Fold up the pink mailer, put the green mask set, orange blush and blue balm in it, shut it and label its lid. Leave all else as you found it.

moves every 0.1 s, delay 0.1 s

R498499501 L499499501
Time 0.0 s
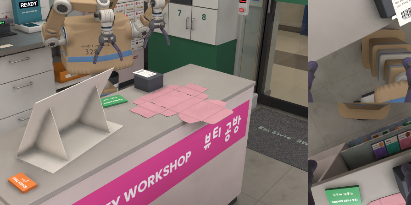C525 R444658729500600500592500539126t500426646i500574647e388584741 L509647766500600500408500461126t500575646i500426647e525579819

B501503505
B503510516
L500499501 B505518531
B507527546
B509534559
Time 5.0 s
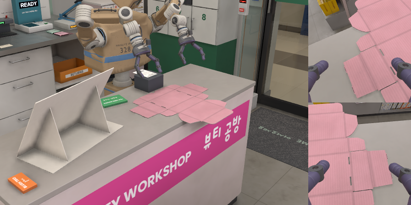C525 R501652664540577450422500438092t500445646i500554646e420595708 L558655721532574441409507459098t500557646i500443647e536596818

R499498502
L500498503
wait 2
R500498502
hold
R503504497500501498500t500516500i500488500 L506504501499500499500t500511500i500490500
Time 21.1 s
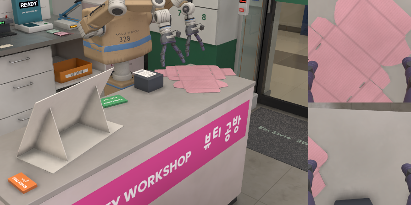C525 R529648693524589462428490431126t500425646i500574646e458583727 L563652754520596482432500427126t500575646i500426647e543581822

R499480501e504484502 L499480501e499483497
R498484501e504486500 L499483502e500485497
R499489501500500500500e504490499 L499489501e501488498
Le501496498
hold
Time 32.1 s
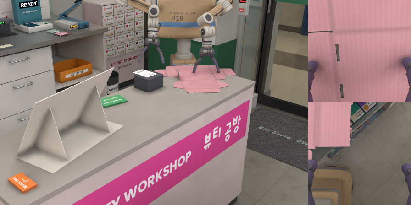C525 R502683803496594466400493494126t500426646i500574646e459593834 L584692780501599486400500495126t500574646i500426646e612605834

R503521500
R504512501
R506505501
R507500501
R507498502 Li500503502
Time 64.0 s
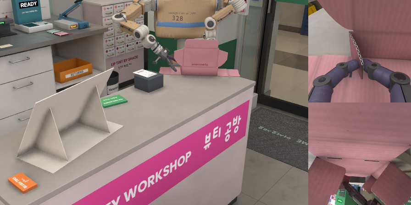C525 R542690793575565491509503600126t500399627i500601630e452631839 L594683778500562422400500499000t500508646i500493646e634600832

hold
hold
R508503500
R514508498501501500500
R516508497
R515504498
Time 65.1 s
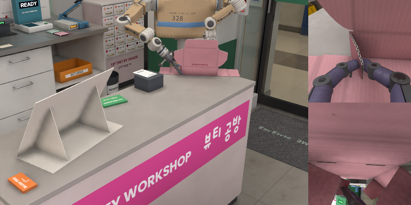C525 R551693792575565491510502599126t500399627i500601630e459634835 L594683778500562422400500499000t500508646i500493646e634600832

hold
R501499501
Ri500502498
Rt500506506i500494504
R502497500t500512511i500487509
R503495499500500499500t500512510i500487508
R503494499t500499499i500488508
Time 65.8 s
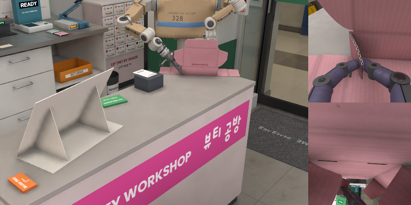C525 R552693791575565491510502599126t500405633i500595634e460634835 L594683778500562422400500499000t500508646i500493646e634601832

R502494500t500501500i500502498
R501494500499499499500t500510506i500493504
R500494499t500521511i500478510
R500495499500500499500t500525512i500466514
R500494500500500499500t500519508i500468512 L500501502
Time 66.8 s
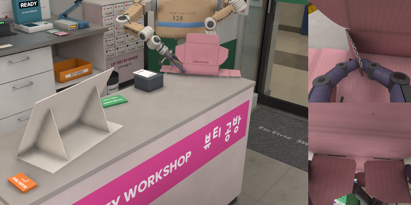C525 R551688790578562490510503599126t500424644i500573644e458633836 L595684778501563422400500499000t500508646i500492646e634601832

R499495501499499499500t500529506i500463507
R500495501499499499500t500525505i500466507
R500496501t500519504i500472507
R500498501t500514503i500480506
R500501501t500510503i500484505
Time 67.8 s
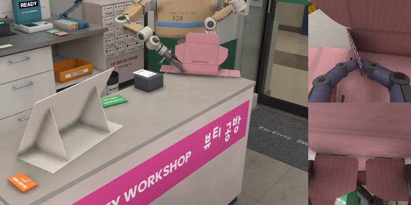C525 R550688789579560490510503599126t500426645i500578645e457633836 L595684778501563422400500499000t500507645i500492647e634601832

Rt500520505i500466508
Rt500522505i500463507
Ri500466507
Rt500516504i500475506
Rt500512504i500481505
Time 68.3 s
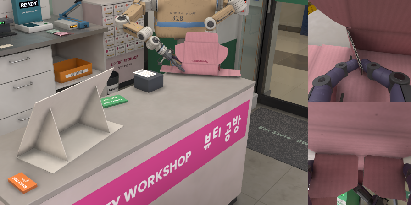C525 R551688789579560490510504599126t500427645i500574646e457633836 L595684778501563422400500499000t500508645i500492647e634601832

Rt500510503i500485504 Lt500493496i500509497
Ri500485505 Lt500498499i500503499
Lt500501500i500499500
Ri500484505 Lt500503500i500496500
Lt500505500i500494500
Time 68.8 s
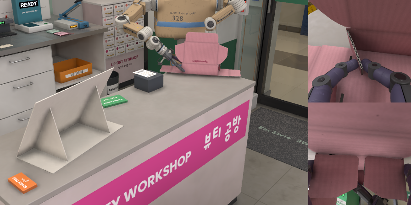C525 R551688789579560490510504599126t500427645i500575646e457633836 L594684778500563422400500499002t500509646i500491647e634601832

Lt500515499i500486499
Lt500526500i500472499
Lt500532501i500464500
Lt500538501i500466501
Ri500482505 Lt500540500i500459500
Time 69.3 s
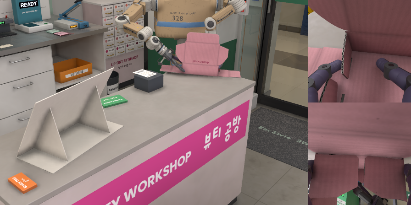C525 R551688789579560490510504599126t500427645i500575646e457633836 L594684778500563422400500499062t500539647i500461647e634601832

Rt500514504i500476506 Lt500527500i500471499
R500499501500499499500t500515504i500474506 Lt500515499
R498500498500498499500t500512504i500479506 Lt500505499
R497502496500497500500t500510503i500484505 L500499502501500500500t500501500
R496503496500496500500t500508503i500487504 L499499503505500500500t500502499i500499500
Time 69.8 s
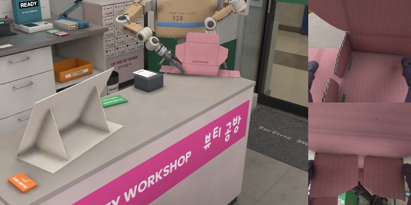C525 R550688788580560492508503600126t500427645i500574646e458633836 L594684778500563422400500499126t500574646i500427647e634601832

R495502496500496500500i500488504 L498498505509499499500t500501500
R494501495500495500500t500507503i500489504 L498497506510499499500
R494500494500495500500 L497497505511499499500
R495500495500496500500t500508502i500487504 L498498505511499499500
R495499495500496500500t500512503i500479506 L497498505511499500500
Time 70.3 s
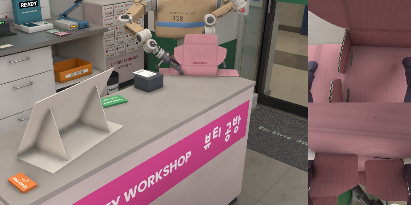C525 R547690785581559499499502600126t500426645i500576646e462631833 L593684780503575434400502498126t500575646i500426647e634598833

R494500495500495500500t500517504i500471507 L498498505511499500500
R495499495500495500500i500471507 L498498506511499499500
R495500495500495500500i500471507 L498499506511499499500
R494500495500496500500 L497499505511499500500
R496500497t500513504i500477506 L499499503507499500500
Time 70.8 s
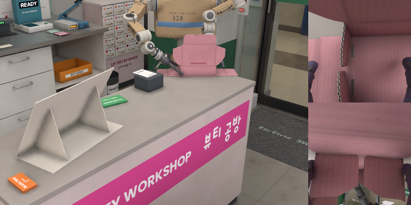C525 R544690782581558507490501600126t500428645i500574646e469628830 L591684783504587451400503497126t500575646i500426647e632596833

Rt500511503i500480505
Rt500510503i500482505
R500500502500500500500i500483505
Rt500509503i500484505
Ri500485505
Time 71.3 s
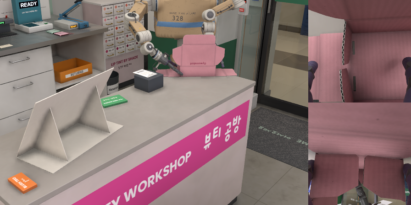C525 R543690781581558508489501599126t500427645i500574646e471627829 L591685783505589455400503496126t500575646i500426647e631596833

Rt500508502
Rt500511503i500479506
Rt500512503i500477506
L501499501
Ri500478506
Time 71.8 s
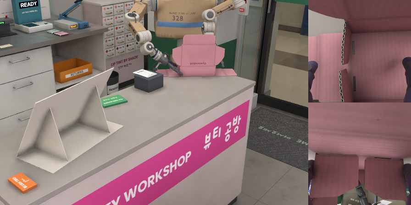C525 R543690781581558508489501599126t500427645i500575646e471627829 L591685783505589455400503496126t500575646i500426647e631596833

hold
hold
Rt500506502i500489504 L502507501
Rt500499500i500499500 L503515501
Rt500498500i500502499 L502516501
Rt500497499i500503498 L501512501
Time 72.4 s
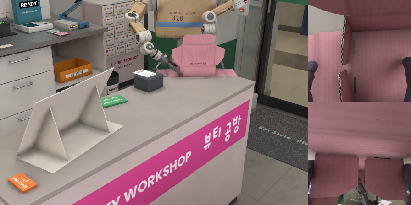C525 R543690781581558508489501599126t500426645i500576646e471627829 L592688783505589455400503496126t500575646i500426647e631598832

L501508501
L501506502
R503496503500501500500t500503502i500496501 L501506502t500498500
R504494503499502500500t500504503i500496502
R505492503499503501500t500505503i500495502 Lt500497501
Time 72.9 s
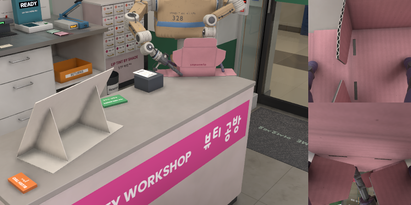C525 R543691781581559507490502599126t500419642i500583642e471627829 L592692783503589454400501496126t500577645i500426647e632601832

R507490503499504501500t500507503i500492503 L500504502t500496501
R508490503499504501500t500512504i500482507
R508490502499503500500t500518506i500470510 L501505502501500496500t500496502
R507492501t500525507i500456511
Rt500522505i500456509
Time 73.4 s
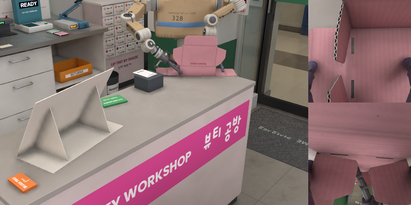C525 R544688782580560502495503600126t500426646i500581642e466628831 L592691783501589454400500496126t500575645i500426647e634601832

Rt500518504i500463507
Rt500514504i500472507
Rt500509503i500483506
R505494501t500503501i500494502
R505495502t500500499i500501500 Lt500500501
R505495503t500497498i500502499 Lt500501500
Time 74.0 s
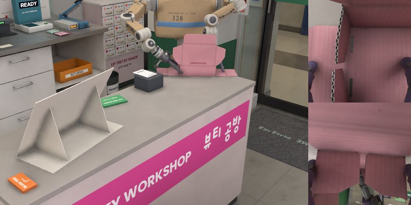C525 R544688782580560502496503600126t500428647i500576645e465628831 L592691783501589454400499496126t500573647i500426647e634601832

R503495503i500502500
hold
R502496502
Ri500495502
hold
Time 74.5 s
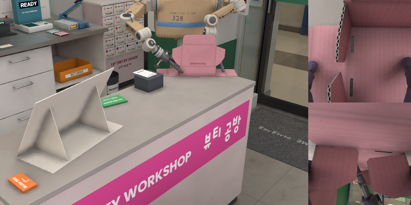C525 R545688783580560501496503600126t500423644i500584642e464628831 L592692783502589454400500496126t500574647i500426647e633601832

Rt500503501i500493503 Lt500500499
Rt500504501
Ri500493503 Lt500501499
Rt500505502i500492504
Rt500499500i500492503
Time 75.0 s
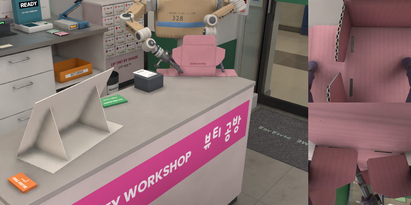C525 R545688783580560501496503600126t500424644i500583642e464628831 L592692783502589454400500496126t500574645i500426647e633601832

R503497502499502500500t500502502i500489505
R504497502499503500500t500504502i500486505 Lt500500501
R504497502500504500500t500506503i500488505
R505497502500504500500t500504502i500489505
Rt500504502i500491504
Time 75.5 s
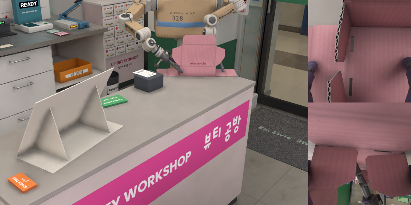C525 R545688783580560499499503600126t500423644i500580643e462629832 L592692783502589454400500496126t500574646i500426647e633601832

hold
Rt500503501i500492503
Rt500501501i500494503
Rt500503501i500492503
R503498501t500511504i500480507
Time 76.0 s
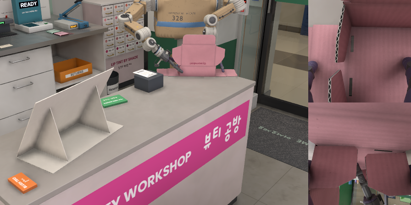C525 R546687783580560498500503600126t500422644i500580643e462629833 L592692783502589454400500496126t500575646i500426647e633601832

R503499502t500522506i500465509
R503499502499502500500t500525507i500459509
R503500502t500525506i500462507 L500501503
Rt500525506i500465507 L500485505
R502500502t500523506i500467507 L501466507e493474505
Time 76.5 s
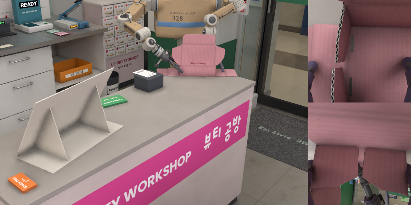C525 R546687783580560497502504600126t500428646i500573646e461630833 L592691783503589455400501496126t500575646i500426647e633601832

Rt500518505i500471507 L503453508e499466508
Rt500514504i500477507 L508453508500500498500
R500501501500500501500t500512504i500481506 L525465505501500497500
R499501500500498501500t500510504i500484506 L543478502501500497500
R498501498500497500500t500509503i500484505 L551486500501500497500
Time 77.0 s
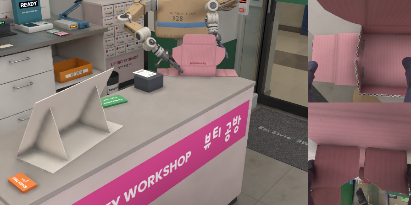C525 R546687783580560497501503600126t500428646i500575645e461630833 L599671786506589455400505497126t500575646i500426647e637586836

R498501498500497500500t500512504i500479507 L554488500502499496500
R497501498500497501500t500522505i500465508 L553493500503499497500
R497500499t500527506i500456508 L552499500504500498500
R498500500500499500500i500457507 L551506501507499499500
Rt500524505i500458507 L548510501508499499500
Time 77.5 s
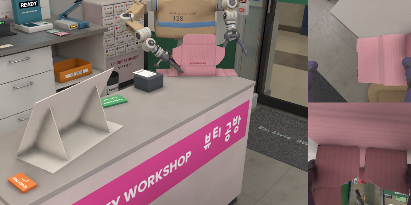C525 R545687782580560501496503600126t500429647i500576646e464628831 L631669786511592462401510496126t500575646i500426647e662584844

Ri500459507 L529507502505499499500
Rt500523505i500460507 L509502502
hold
L499498501500500500500
hold
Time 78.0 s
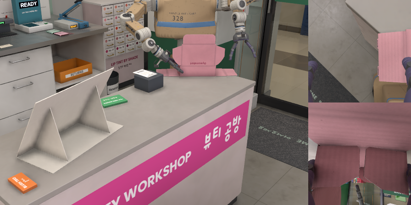C525 R545687782580560501496503600126t500429647i500575646e464628831 L639671786511593466401511496126t500575646i500426647e666586845

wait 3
L499499501
hold
L499499501
hold
hold
Rt500517504i500471507 L517511501500501500500
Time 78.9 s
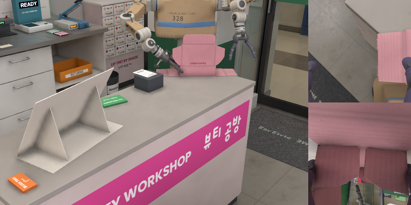C525 R545687782580560501496503600126t500429647i500575646e464628831 L638671786511593466401511496126t500575646i500426647e665586845

Rt500506502i500490504 L533524500500502500500
Rt500501500i500500501 L533531501
Rt500501500i500499500 L523530501
Ri500498501 L511526501e507523498
Rt500502501 L503522502e502520496
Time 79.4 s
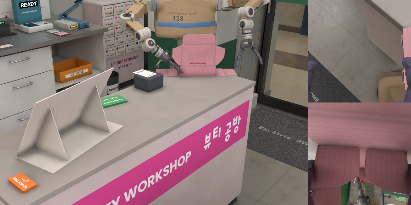C525 R545687782580560501496503600126t500427646i500579644e464628831 L651684785511594467401510498126t500575646i500426647e673594847

Ri500495502 L499514502
Rt500504502i500493503 L497508501499500499500
Rt500505502i500491503 L494502501
Rt500506503i500491504 L493500501
Rt500502501i500493503 L494499501
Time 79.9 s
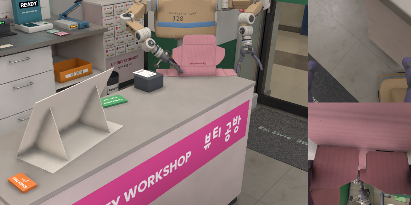C525 R545687782580560501496504600126t500425646i500580643e464628831 L650691786511593466401511498126t500575646i500426647e673599846

Rt500507503i500487505 L495498501
Rt500513504i500477507 L496496501
Rt500517505i500472508 L498495501500500501500t500502499
Ri500475507 L498493501
Rt500514503i500478506 L499491501t500504498
